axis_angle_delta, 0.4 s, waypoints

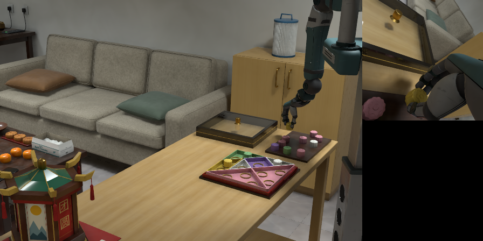R 486 233 81, 1 -1 -100, 88 47 0, 25, tips 16 26 125, 21 67 125, 4 66 126. Base. Camera -1663 601 834, 94 5 -33, 6 -100 1

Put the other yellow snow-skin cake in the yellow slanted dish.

position: -8.8 14.2 2.0; rotation: -0.17 -0.09 0.98 26.5; gripper: 2.4; thumb: 0.0 0.1 0.0; index: 0.0 0.0 0.0; middle: 0.0 -0.1 0.0
base: 0.0 0.0 0.0
